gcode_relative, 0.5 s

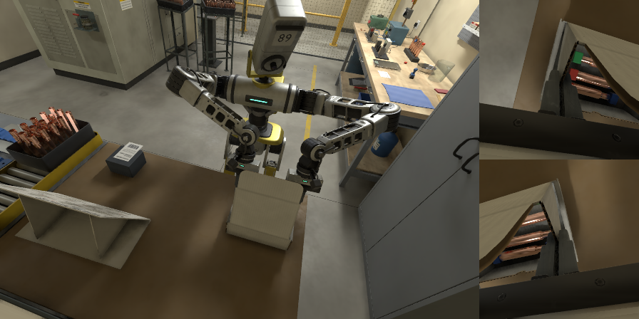R 475 11 983, 36 -2 -93, -7 -100 -1, 2. L 481 221 983, 36 0 -93, 2 -100 1, 2. Base. Camera 973 89 1630, -70 -12 -70, -24 97 7

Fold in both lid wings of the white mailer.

T1 G91 G1 X-23.3 Y0.5 Z-34.3 A0.0 B-19.1 C0.5 S0.0
T2 G91 G1 X-22.0 Y-0.7 Z-33.9 A-0.8 B-18.9 C-0.2 S0.0
